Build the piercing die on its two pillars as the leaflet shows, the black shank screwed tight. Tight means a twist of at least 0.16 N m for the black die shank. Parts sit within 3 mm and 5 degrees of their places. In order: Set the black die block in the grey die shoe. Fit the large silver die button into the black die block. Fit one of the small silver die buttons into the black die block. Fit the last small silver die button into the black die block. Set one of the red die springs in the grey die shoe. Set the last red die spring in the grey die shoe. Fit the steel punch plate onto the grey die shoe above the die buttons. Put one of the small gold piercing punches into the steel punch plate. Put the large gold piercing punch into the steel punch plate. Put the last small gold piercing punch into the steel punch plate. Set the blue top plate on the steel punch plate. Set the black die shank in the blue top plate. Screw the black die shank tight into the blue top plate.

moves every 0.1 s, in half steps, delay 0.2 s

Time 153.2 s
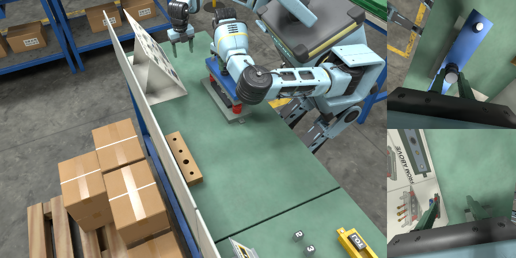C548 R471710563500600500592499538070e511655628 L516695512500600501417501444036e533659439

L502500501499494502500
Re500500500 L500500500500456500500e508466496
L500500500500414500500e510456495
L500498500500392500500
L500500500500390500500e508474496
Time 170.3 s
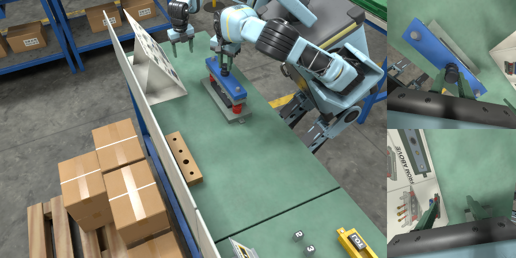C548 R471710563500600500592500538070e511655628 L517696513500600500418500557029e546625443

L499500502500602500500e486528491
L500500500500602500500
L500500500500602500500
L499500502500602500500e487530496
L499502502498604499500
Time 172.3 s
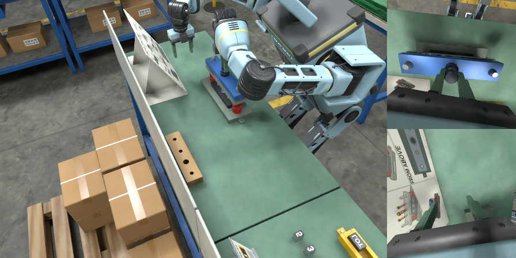C548 R471710563500600500592499538070e511655628 L516696512500600501516500401029e534653438

L499502502500580500500
L502502501500570500500e497506501
L502502501500560500500
L502502501500540500500
L502502501500518500500
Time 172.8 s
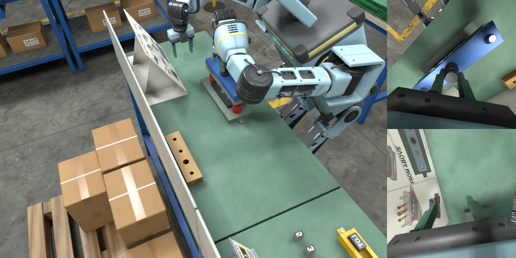C548 R471710563500600500592499538070e511655628 L516696512500600501442501418030e533657438

hold
hold
L501500503500518500500
L501500503500534500500
L501500503500536500500
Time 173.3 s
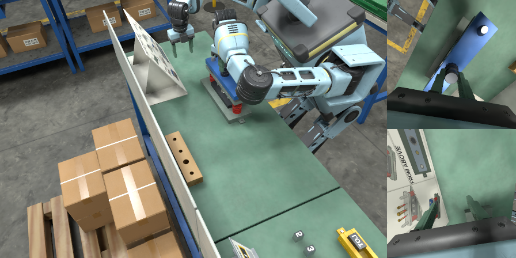C548 R471710563501600500592499538070e511655628 L516696512500600501429500430029e533658438

L501500503500530500500
L501500503500520500500
hold
hold
L502500501500506500515
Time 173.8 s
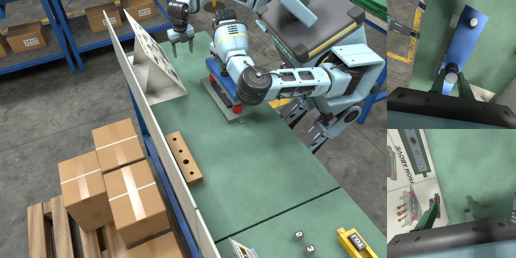C548 R471710563501600500592499538070e511655628 L516696512500600500414500449029e533659439

hold
hold
hold
L498496499500500500506
L501474498500500500500
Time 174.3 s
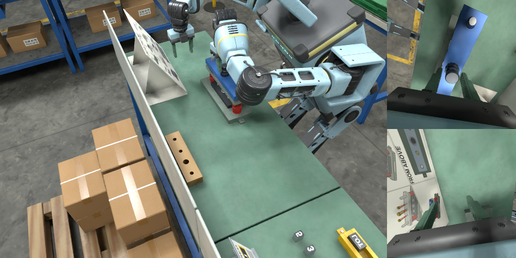C548 R471710563500600500592499538070e511655628 L517696513500600500413500451044e533659439

Re500502500 L502448492500500500508e509456497
L511434472e518448476
L521434448500500500508e525456456
L529440430e538450437
L531450424500500500504e543454434
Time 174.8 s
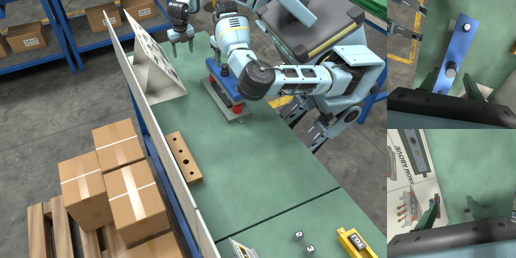C548 R471710563501600500592499538070e511655628 L517687510500600500413500451058e535652437

L527462437e535476444
L519472454e523492461
L511486474e512494483
L503494490
L501500498
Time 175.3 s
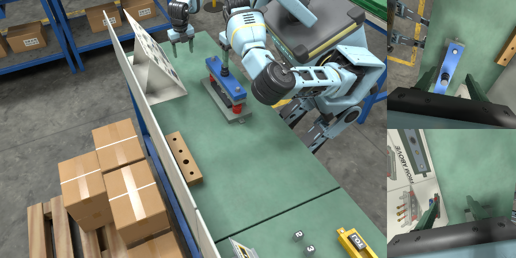C548 R471710563501600500592499538070e511655628 L525675493500600501413500451070e544644422

hold
hold
hold
hold
hold
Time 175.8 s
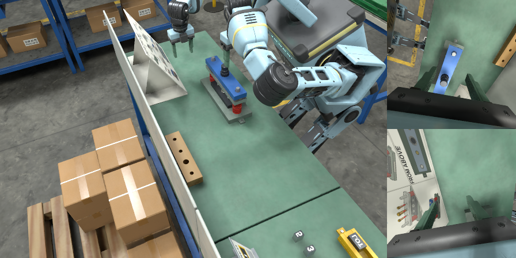C548 R471710563501600500592499538070e511655628 L525674492500600501413500451070e544643421

hold
hold
hold
hold
hold
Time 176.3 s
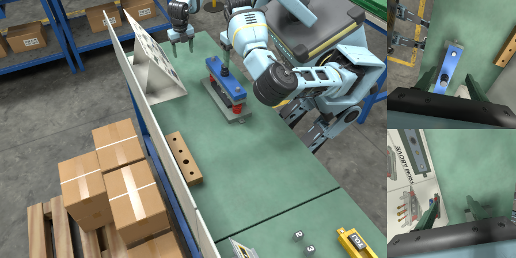C548 R471710563500600500592499538070e511655628 L525674492500600500413500451070e544643421

done
